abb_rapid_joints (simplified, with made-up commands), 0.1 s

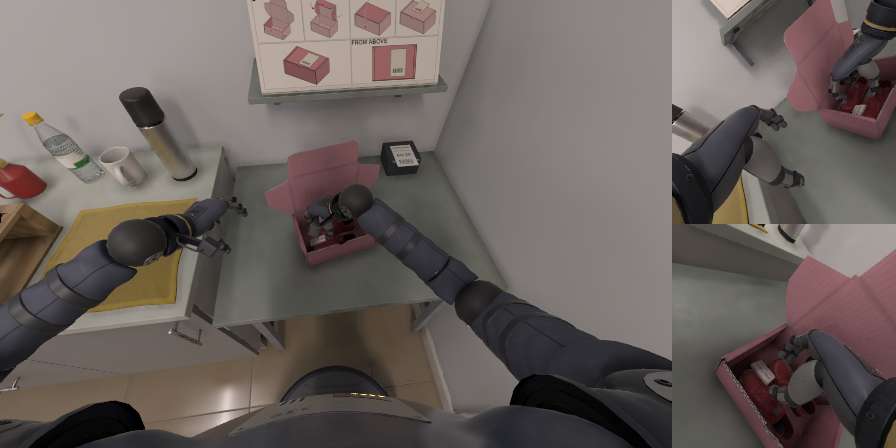R joints 33 13 -47 92 28 -69 7, 538 17 79, 1 0 -100, 75 66 1, 45, tips 15 17 125, 24 77 126, 6 76 125, -10 40 66, -22 39 59. L joints 12 60 -28 129 32 -54 41, 478 222 178, 21 -14 -97, -94 26 -24, 81, tips 15 2 125, 24 -92 125, 6 -96 125, -10 -40 66, -22 -39 60. Torso joints 770. Base. Head -3 54. Camera 123 -3 672, 59 -3 -81, -5 -100 0
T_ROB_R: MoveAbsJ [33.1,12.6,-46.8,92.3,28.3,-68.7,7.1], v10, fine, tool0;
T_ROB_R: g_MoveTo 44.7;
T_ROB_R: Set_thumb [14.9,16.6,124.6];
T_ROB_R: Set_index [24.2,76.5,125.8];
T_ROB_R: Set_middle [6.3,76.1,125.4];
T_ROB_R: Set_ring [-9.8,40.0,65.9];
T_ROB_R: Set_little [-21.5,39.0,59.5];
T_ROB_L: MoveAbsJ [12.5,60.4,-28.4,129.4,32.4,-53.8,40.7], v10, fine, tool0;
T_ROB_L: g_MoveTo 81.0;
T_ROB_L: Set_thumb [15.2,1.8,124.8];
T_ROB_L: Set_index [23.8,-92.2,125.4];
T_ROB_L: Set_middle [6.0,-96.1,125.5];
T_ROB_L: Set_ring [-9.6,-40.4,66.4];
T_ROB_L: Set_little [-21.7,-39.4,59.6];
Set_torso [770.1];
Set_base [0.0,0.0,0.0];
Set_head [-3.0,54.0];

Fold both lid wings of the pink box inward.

T_ROB_R: MoveAbsJ [35.4,13.8,-45.0,97.0,30.7,-74.6,8.0], v300, fine, tool0;
T_ROB_R: g_MoveTo 42.4;
T_ROB_R: Set_thumb [14.9,18.6,124.6];
T_ROB_R: Set_index [23.2,74.5,125.8];
T_ROB_R: Set_middle [6.3,75.1,125.4];
T_ROB_R: Set_ring [-9.9,40.0,65.9];
T_ROB_R: Set_little [-21.3,38.9,59.5];
T_ROB_L: MoveAbsJ [14.4,57.4,-27.5,128.0,33.9,-56.5,44.0], v150, fine, tool0;
T_ROB_L: g_MoveTo 61.7;
T_ROB_L: Set_thumb [15.2,-8.2,124.8];
T_ROB_L: Set_index [23.8,-80.2,125.4];
T_ROB_L: Set_middle [6.0,-84.1,125.5];
T_ROB_L: Set_little [-21.3,-39.3,59.0];
Set_head [-3.1,54.1];
